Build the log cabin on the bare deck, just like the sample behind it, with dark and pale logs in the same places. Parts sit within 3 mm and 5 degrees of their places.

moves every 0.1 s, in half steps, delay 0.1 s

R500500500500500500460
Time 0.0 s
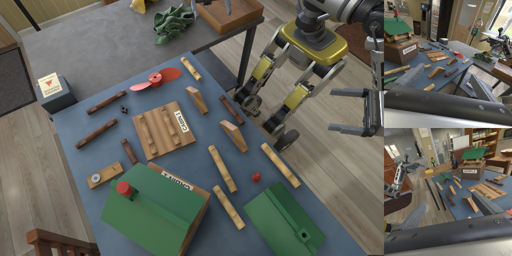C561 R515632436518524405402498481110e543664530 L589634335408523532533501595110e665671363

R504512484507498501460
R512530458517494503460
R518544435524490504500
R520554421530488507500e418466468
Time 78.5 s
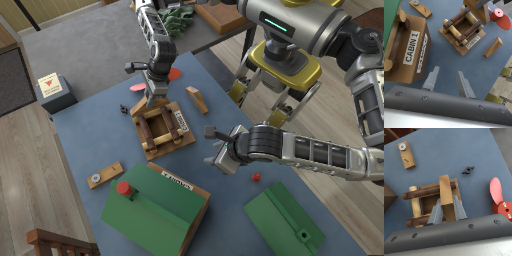C561 R454666364460590483460500592023e455620443 L508650309457587526552500586042e602619290

R500520500
R500514500
R500508500
R500504500500500500519
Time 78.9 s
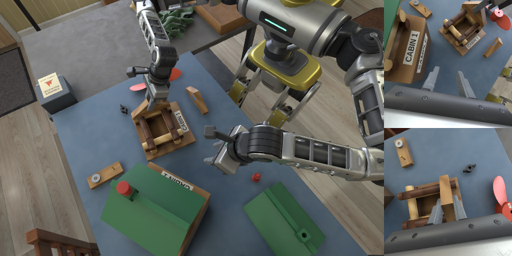C561 R454670364460590483460500592023e456622443 L508650309457587526552500586042e602619290

hold
hold
hold
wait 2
R508472504500498500500 L496512535500508500514
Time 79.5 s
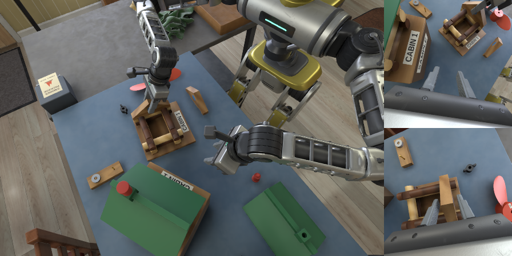C561 R454670364460590483460500592042e456622443 L508650309457587526552500586042e602619290

R516440508500496500500 L490524574500516500500
R513416515498490501500e496456515 L487532601500520500500
R504410519500480503500e497454530 L488536615500522500500
R482430526498466504500 L485540622500524500500
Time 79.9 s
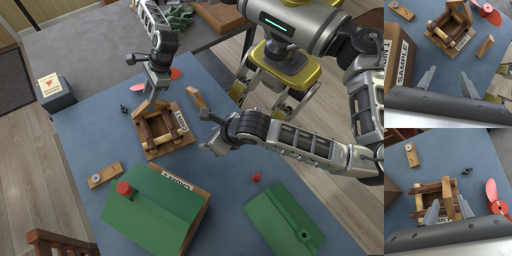C561 R457656367461590480455500589042e455616445 L506655326461587531562500579056e597622290

R457460529498454504500 L485538622500526500500e436514517
R442484530496450505500 L485538622500526500500e432516522
R443500527495450504500 L486538619500524500500
R449508522497456502500 L486538619500524500500
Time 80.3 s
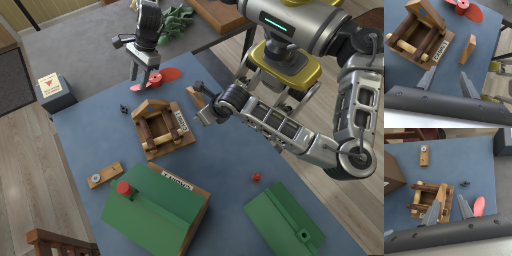C561 R447649373467588465427500569042e457612460 L503664354468587538576500565056e583626294

R459508518497466502500 L486536617501524502500
R475506510497480502500 L487532601501520502500
L491526579500516500500
L496514542500510500500
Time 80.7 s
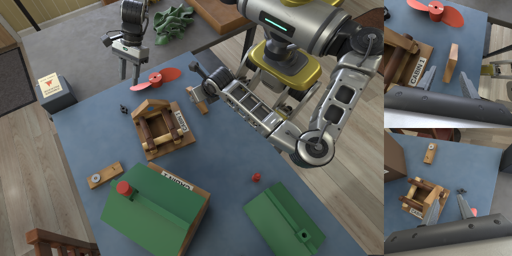C561 R440650376474587457414500551042e460613471 L500672378474587543586500552056e568632303

L499504513
hold
hold
L494520509
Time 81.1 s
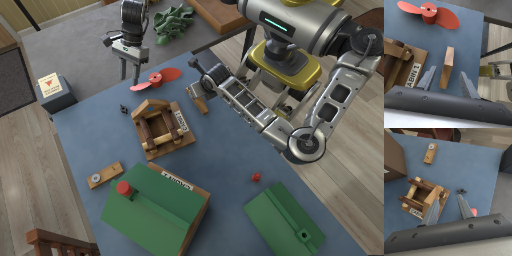C561 R440650376474587457414500552042e460613471 L500673381475587543587500549056e564633306

L489542518
L488546521
L489542518
L492530513
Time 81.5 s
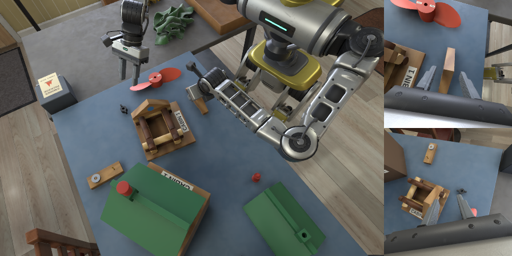C561 R440650376474587457414500552042e460613471 L497682386475587544587500549056e562638310

L496520508
L498510504
L498504501
hold
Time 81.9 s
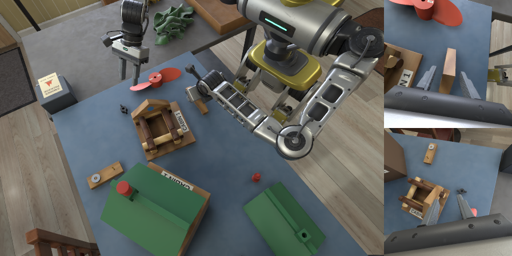C561 R440650376474587457414500552042e460613471 L497685387475587544587500549056e561639311

hold
L500500500500500500460
L500500500500500500460
L500500500500500500464
hold
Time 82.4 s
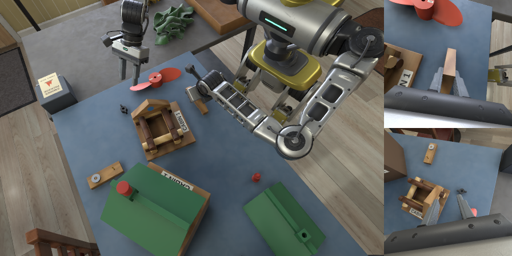C561 R440650376474587457414500552042e460613471 L497685387475587544587500549024e561639311

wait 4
L500462490500484500500
L497424475500468500500
R500498500 L497408452499458498500
L498410430499450498500
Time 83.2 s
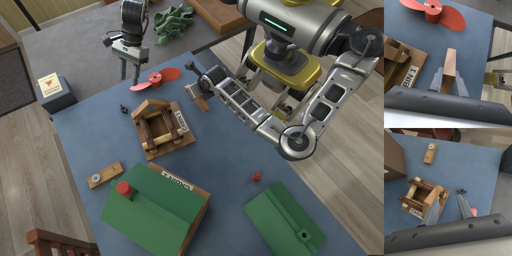C561 R440650376474587457414500552042e460613471 L497677384470587540581500559024e562635309

L492416414499444498500
L486426409499442498500
L471448412499440498500
L455472419500438500500
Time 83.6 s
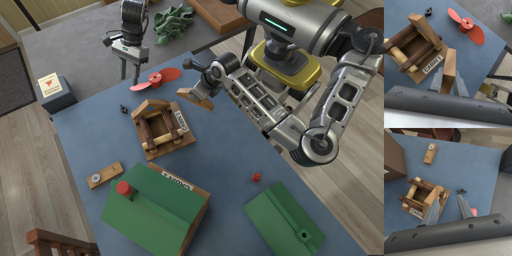C561 R440650376474587457414500552042e460613471 L495658366458587524550500587024e567625302

L440496425500436500500
L431512429500436500500
L424524434498438501500
L424528439498440501500
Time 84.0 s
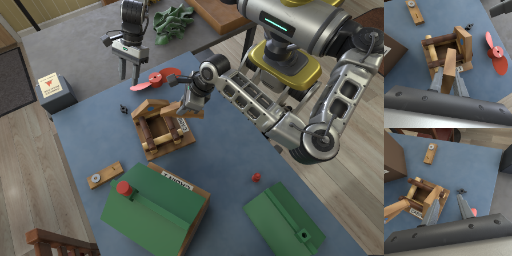C561 R440650376474587457414500552042e460613471 L482656349452588502503499600024e564622303

L432528448500446503500
L445522459500456503500
L469514478498476501500
hold
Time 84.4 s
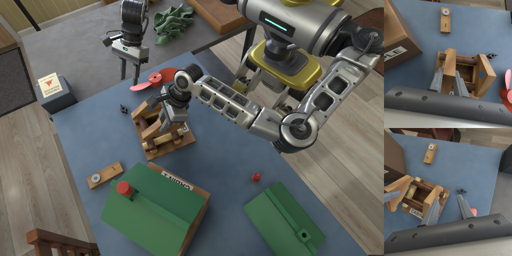C561 R440650376474587457414500552042e460613471 L467662337455587481461499592024e554623312

hold
hold
hold
L500500500
L500508500
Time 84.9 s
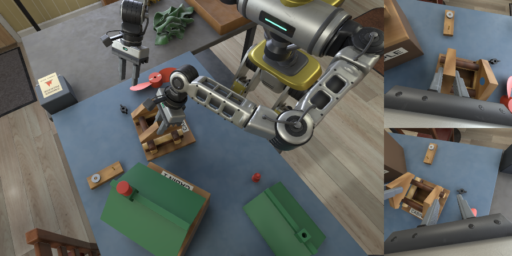C561 R440650376474587457414500552042e460613471 L466662337455587481460500592024e554623312

L498522501
L498530501
L501528502498500501500
L501522502
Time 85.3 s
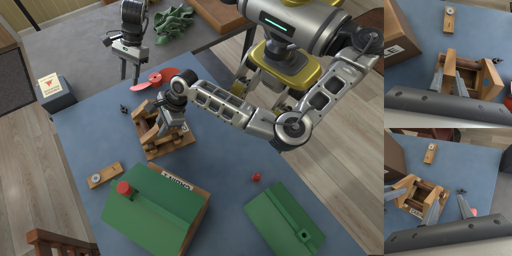C561 R440650376474587457414500552042e460613471 L466667337455587480460500592024e554625313

L500516500
L499510498
L500506500
L500502500500500500519
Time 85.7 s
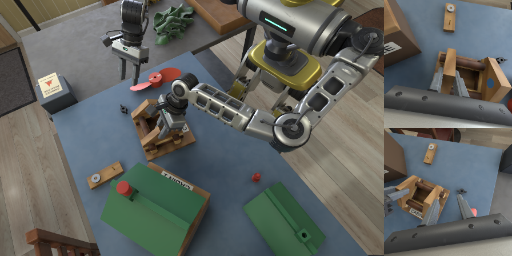C561 R440650376474587457414500552042e460613471 L466670337454587480460500592024e554627313

hold
hold
hold
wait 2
L511468505
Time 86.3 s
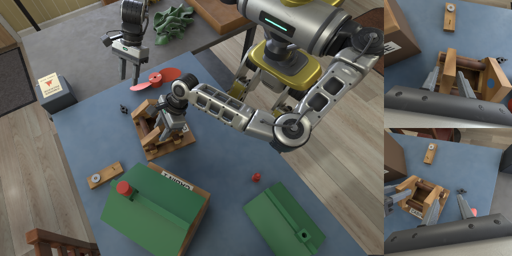C561 R440650376474587457414500552042e460613471 L466670337455587480460500592043e554627313

L525434507500496500500
L547420493500486500500
L568428475500474500500
L585456453500462500500
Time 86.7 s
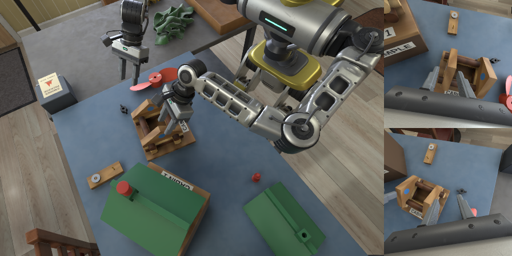C561 R440650376474587457414500552042e460613471 L474657336456587477454500589043e556622310

L596486435502452499500
L599506425502446499500
L598518424499444498500e562500462
L599522425499444498500e567486463
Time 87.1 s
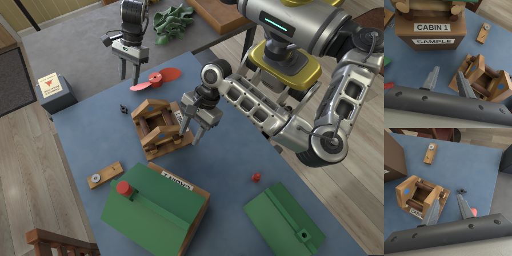C561 R440650376474587457414500552042e460613471 L494654322466587463425499566043e568620301

L601520424502444499500e573470464
L600520427502444499500e569458469
L599520428500444497500e569474476
L599518428499444498500e570480481
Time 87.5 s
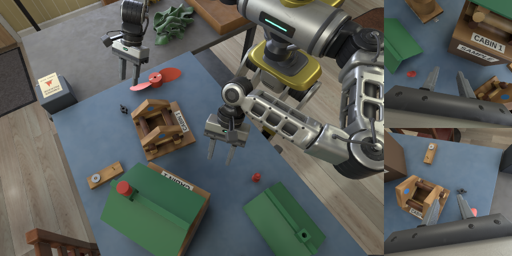C561 R440650376474587457414500552042e460613471 L519659303488587452403500524043e587614292

L601520428500446500500e574486486
L600520430500446500500e575502490
L598518431499446498500e572504494
L599520432500446497500e569508499
